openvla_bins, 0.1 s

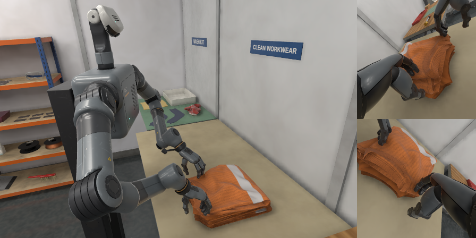R 67 372 904, -2 94 35, 96 -7 26, 50, tips 17 13 124, 27 80 125, 6 80 124, -16 81 121. L 74 278 1113, 14 94 32, -86 -4 51, 50, tips 17 -13 123, 27 -80 125, 6 -80 124, -16 -80 121. Base. Camera 791, -6 -92 -38

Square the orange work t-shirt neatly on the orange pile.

128 123 127 127 127 130 134 128 128 128 128 128 128 128 128 128 128 128 128 128 125 127 129 123 128 133 128 128 128 128 128 128 128 128 128 128 128 128 128 128 128
